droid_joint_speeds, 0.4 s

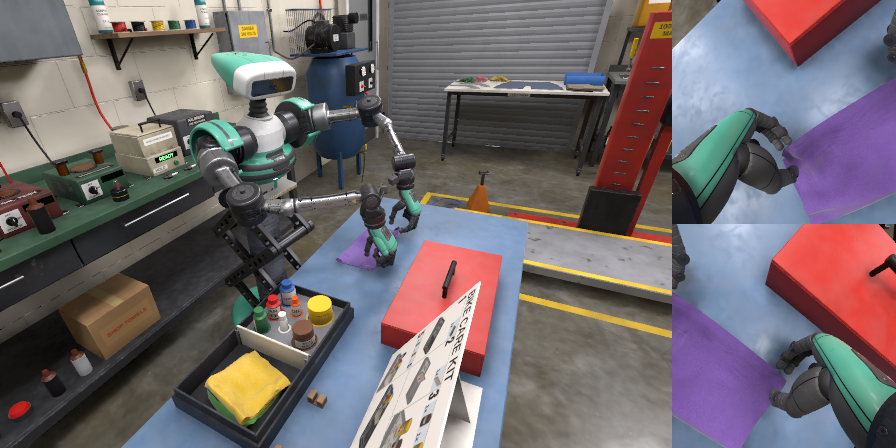R joints 81 28 -72 69 72 -83 30, 583 -118 42, -48 0 -88, 86 18 -47, 29, tips 15 25 124, 23 69 125, 6 69 125, -10 40 66, -22 40 58. L joints 109 28 -117 79 100 -61 54, 560 92 42, -46 -13 -88, -88 -4 47, 30, tips 15 -24 124, 23 -69 125, 6 -69 125, -10 -40 66, -21 -39 59. Torso joints 226. Base. Camera 1011 -895 663, -51 70 -49, 83 56 -5

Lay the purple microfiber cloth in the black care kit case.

[0.04, 0.00, 0.03, 0.00, 0.01, -0.01, -0.10, 0.71, 0.000, 0.000, 0.000, 0.000, 0.000, 0.000, 0.000, -0.003, 0.000, 0.000, 0.000, 0.000, -0.001, 0.000, 0.002, 0.04, 0.01, 0.04, 0.00, -0.01, -0.03, -0.13, 0.71, 0.000, 0.000, 0.000, 0.001, 0.003, 0.001, 0.000, 0.000, 0.000, 0.000, 0.000, 0.000, 0.000, 0.000, 0.000, 0.000, 0.000, 0.000, 0.000]
